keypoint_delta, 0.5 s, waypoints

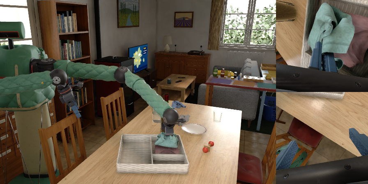R -327 467 1151, 36 93 13, 33 0 -94, 108. L 186 684 1309, 2 82 57, -3 57 -82, 4. Base. Camera 811, 0 30 95, 100 0 0

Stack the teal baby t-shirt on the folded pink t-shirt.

R500500500 L499535465501491515500495506 B500500500
